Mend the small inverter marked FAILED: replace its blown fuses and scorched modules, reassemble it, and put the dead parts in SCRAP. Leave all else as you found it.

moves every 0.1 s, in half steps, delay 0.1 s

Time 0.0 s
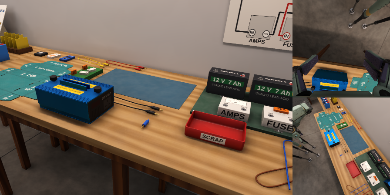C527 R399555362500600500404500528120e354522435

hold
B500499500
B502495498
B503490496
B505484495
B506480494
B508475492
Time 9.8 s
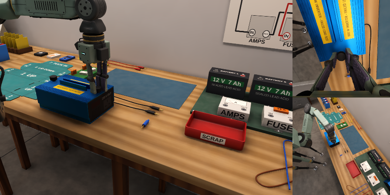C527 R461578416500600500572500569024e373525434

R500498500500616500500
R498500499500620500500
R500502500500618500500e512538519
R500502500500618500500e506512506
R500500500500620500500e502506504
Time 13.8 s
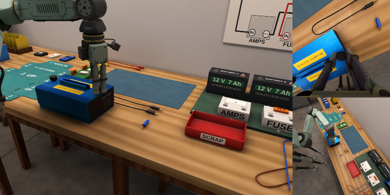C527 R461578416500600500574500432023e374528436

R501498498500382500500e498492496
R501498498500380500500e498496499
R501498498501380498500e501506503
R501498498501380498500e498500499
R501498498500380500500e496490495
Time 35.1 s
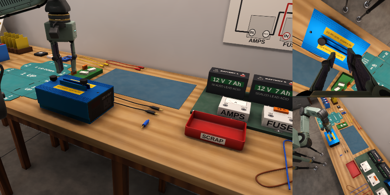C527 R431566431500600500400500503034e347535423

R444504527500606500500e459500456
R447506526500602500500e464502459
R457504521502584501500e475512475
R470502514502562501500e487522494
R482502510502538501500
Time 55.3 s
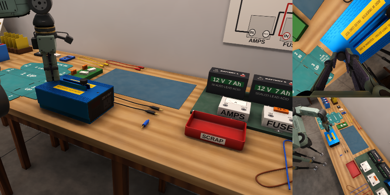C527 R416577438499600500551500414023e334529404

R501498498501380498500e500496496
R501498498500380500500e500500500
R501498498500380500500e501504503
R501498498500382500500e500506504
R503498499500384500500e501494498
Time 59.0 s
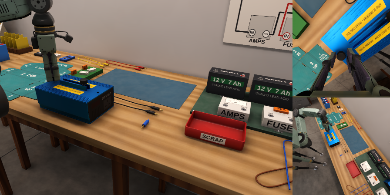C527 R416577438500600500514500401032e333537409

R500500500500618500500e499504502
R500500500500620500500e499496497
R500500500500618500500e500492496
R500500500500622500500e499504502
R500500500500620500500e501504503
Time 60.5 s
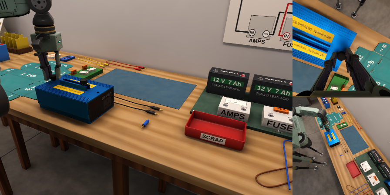C527 R416577438500600500402500480024e334528403

R500498500500384500500e499502502
R500496500500380500500e499502502
R500496500500380500500e499496497
R500496500500380500500e499496497
R501496498500382500500e499502502
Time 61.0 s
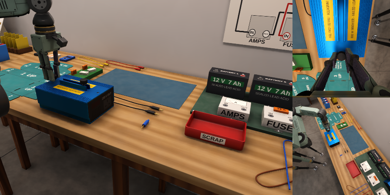C527 R416577438500600500476500403024e334528403

R501496498500382500500e499502502
R501496498500382500500e500500500
R501494498500382500500e500500500
R501494498500384500500e501496498
R501494498500382500500e500498500
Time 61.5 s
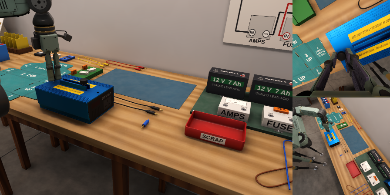C527 R416577438500600500577500436024e334528403

R501494498500382500500e500504504
R501494498500380500500e501496498
R501494498500382500500e502494497
R501492498500380500500e500498500
R501492498500382500500e501500503
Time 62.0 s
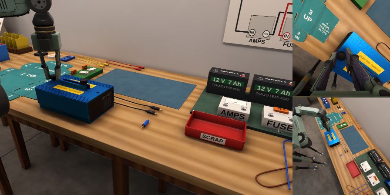C527 R416577438500600500591500541024e334528403

R501492498500380500500e501500503
R500496500500382500500e501504503
R499500502500388500500e500500500
R500500500500430500500
R500500500500478500500
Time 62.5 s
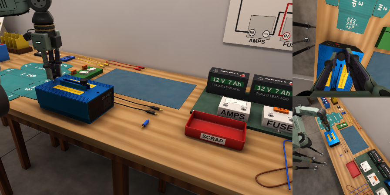C527 R416576438500600500510500600024e334527403

R500502500500496500500
hold
R500496500500502500500
R500474500500516500500
R500454500500536500500
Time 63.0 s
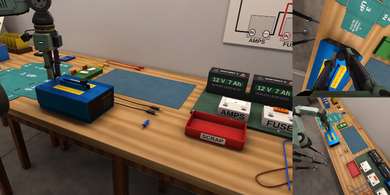C527 R416575438500600500507500600024e334527403

R501458498500566500500e507526528
R503472499500594500500e506538536
R506488499499604502500e508522526
R510494495499606502500e509504515
R513496494500606500500e507502511
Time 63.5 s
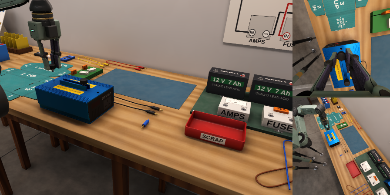C527 R417567438500600500575500566024e336532410

R513498494500604500500e506498509
R514500492500606500500e507494507
R516500493500606500500e508504514
R516500493500608500500e509506515
R516502493500604500500e509496508
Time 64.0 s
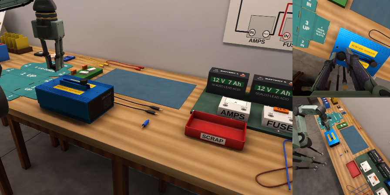C527 R421566436500600500596500472024e339532413

R517502492500606500500e511502513
R517502492500608500500e510508518
R517502492498608499500e510500511
R517502492498606499500e509492505
R517502492500604500500e511502513
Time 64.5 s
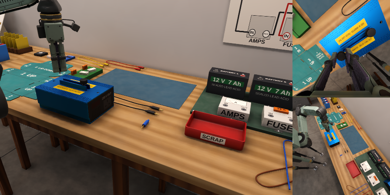C527 R426567433500600500528500404024e341532416

R516502493500600500500e512498512
R512502496500580500500e510502511
R508500495500554500500
R504500498500528500500
hold
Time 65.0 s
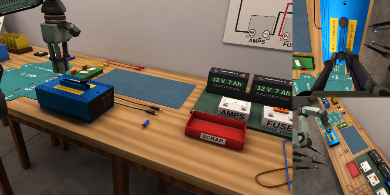C527 R429567432500600500457500410024e344534419

hold
hold
hold
R500502500
hold
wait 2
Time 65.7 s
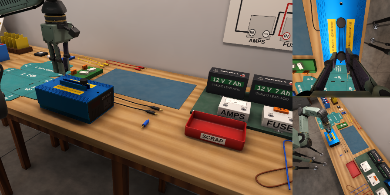C527 R429567432500600500456500410024e344534420

R500516500e493490489
R501532503e488484481
R499530502e491490485
R500520500e494500494
hold
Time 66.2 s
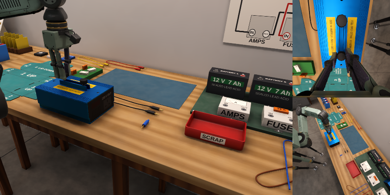C527 R429573432500600500456500410024e342532417

R500502500
hold
hold
R500500500500500500510
hold
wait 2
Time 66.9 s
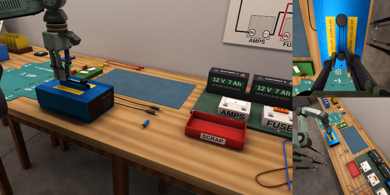C527 R429574432500600500456500410033e342532417

R500488500
R500464500
R513450494
R535452484
R546474479500500500504
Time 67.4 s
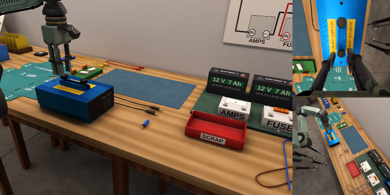C527 R431566431500600500456500410034e346527418

R543506479
R528520484
R511512493
R503502499
hold
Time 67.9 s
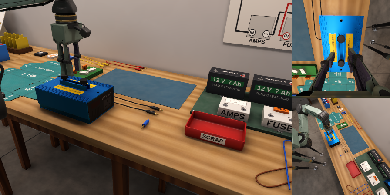C527 R439566427500600500456500410038e351524420

hold
hold
hold
R500522500
R500542500
R500546500
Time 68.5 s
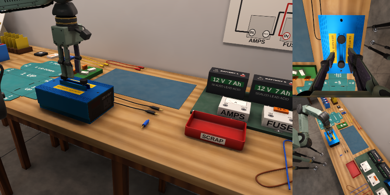C527 R439571427500600500456500410038e350526421

R500540500
R498532499
R500520500
R500510500
hold
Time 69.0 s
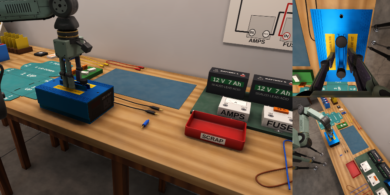C527 R439578427500600500456500410038e349529422

hold
R500500500500500500462
hold
hold
hold
hold
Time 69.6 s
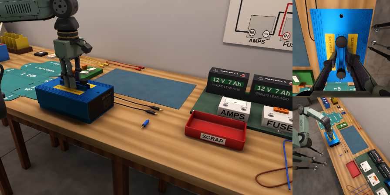C527 R439578427500600500456500410022e349530422

hold
hold
hold
hold
hold
